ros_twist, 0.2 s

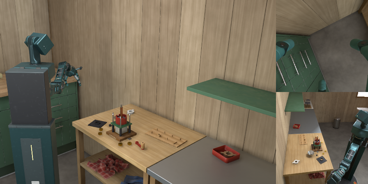R 794 -72 1015, 36 -19 -91, -90 21 -39, 122, tips 0 -69 152, 60 35 152, -60 35 153. Base. Camera -1629 -564 1766, 94 -3 -33, -2 -100 2

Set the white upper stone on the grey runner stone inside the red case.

twist: {linear: {x: -0.001, y: -0.004, z: 0.003}, angular: {x: 0.00, y: 0.00, z: 0.00}}
gripper: {position: 0.121}
thumb: {thumb_x: 0.000, thumb_y: 0.000, thumb_z: 0.000}
index: {index_x: 0.000, index_y: 0.000, index_z: 0.000}
middle: {middle_x: 0.000, middle_y: 0.000, middle_z: 0.000}
cmd_vel: {linear: {x: 0.000, y: 0.000}, angular: {z: -0.63}}
